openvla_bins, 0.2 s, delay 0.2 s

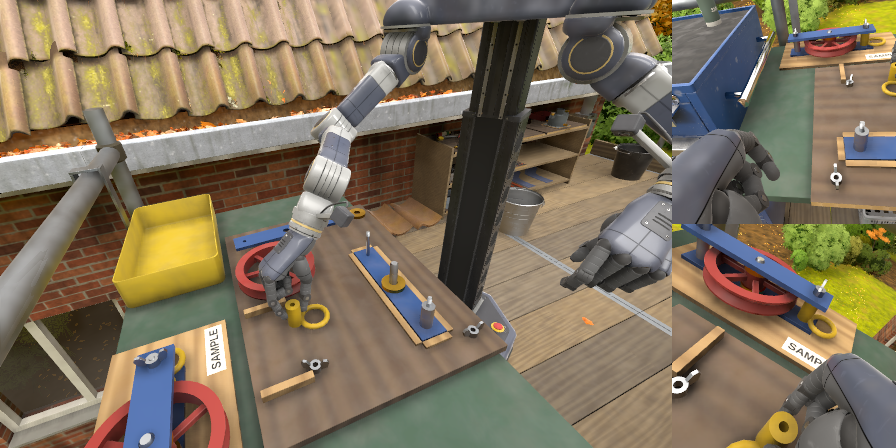R -77 151 559, 16 93 33, -88 28 -37, 9, tips 15 30 124, 15 64 125, 7 44 67, -10 40 58, -21 40 53. L 337 69 453, -26 63 73, 68 -42 61, 36, tips 15 -12 112, 15 -82 113, 6 -44 74, -10 -40 66, -21 -39 60. Base. Camera 1266, -5 -85 -52

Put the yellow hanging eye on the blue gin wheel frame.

134 111 127 125 110 117 0 128 128 128 128 128 128 128 128 127 128 129 127 128 128 128 128 128 128 128 128 128 95 128 128 128 128 128 128 128 128 128 128 128 128 128 128 128 128 128 128
